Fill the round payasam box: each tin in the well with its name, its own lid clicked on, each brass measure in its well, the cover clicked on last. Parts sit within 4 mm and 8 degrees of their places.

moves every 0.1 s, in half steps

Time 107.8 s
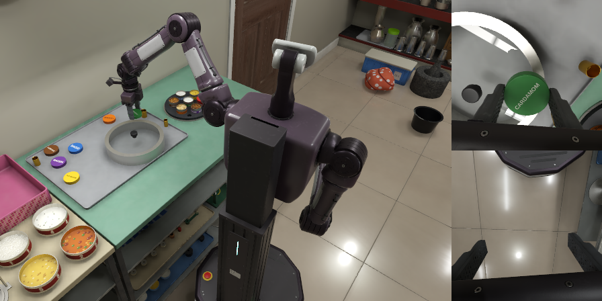C542 R607784524500600500414500551110e588754441 L408736567500600500522500598058e471623538

L556498590500486500500
L561498586500486500500
L564498583502486499500
L567498579502488499500
L572498577500488500500
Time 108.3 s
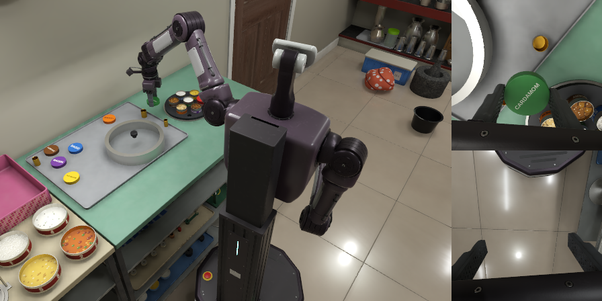C542 R607783524500600500414500551110e588754440 L427736595500600500507500600058e474624543

L578498575500486500500e503510514
L580498570502486499500e490512508
L583498565502488499500e486516509
L586498561501488502500e487520518
L588506556500488500500e489528528
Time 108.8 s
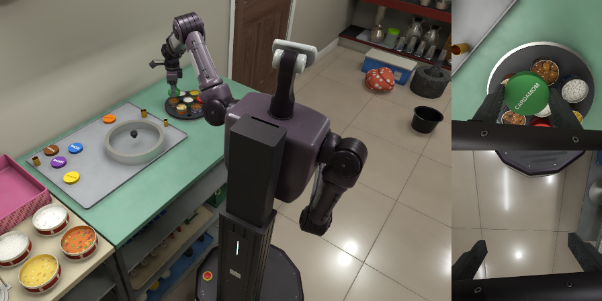C542 R607783524500600500414500551110e588754440 L449737615500600500494500600058e473628546

L575528546500488500500e488540537
L558552534500490500500e494548541
L533554519
L513540506
L504520499
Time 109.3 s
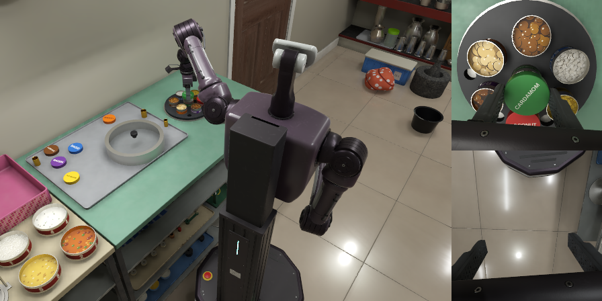C542 R607784524500600500414500551110e588754440 L462747624500600499487501599058e472637554

hold
hold
hold
L499504498
L499510498
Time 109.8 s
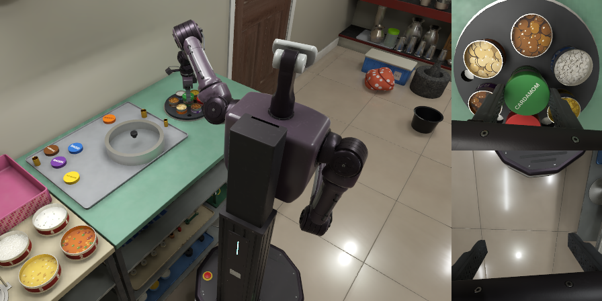C542 R607783524500600500414500551110e588754440 L462750624500600500488500599058e471638555

L500514496
L501514497
L501510497
hold
hold
hold
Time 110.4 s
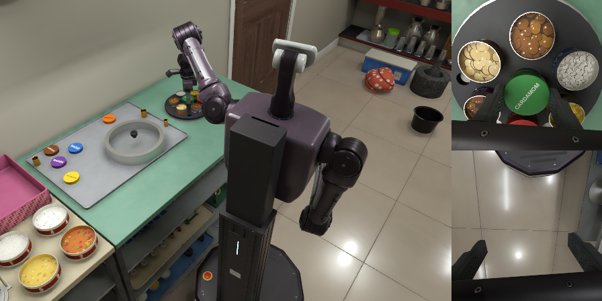C542 R607783524500600500414500551110e588754440 L462753624500600500488500599058e471640556

hold
hold
L501496497
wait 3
L501506497
L500516496
L499524496
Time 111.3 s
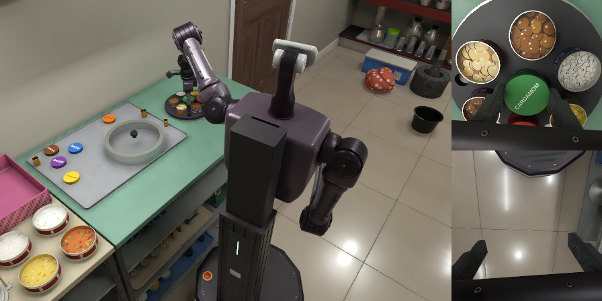C542 R607783524500600500414500551110e588754440 L462754624500600500488500599058e471641556

L499530496
L499532496
L499528498
L499516496
L499504496500500500510
